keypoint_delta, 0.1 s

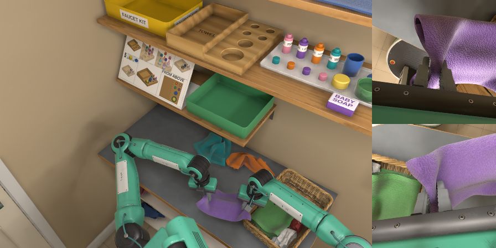R 209 1178 662, -16 99 4, -94 -17 30, 13. L 46 1179 714, 15 99 -5, 94 -16 -29, 17. Base. Camera 1362, -3 71 70, 100 4 0

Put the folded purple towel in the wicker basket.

R499500501495499502505501499 L499500501492502503507499499 B501473500
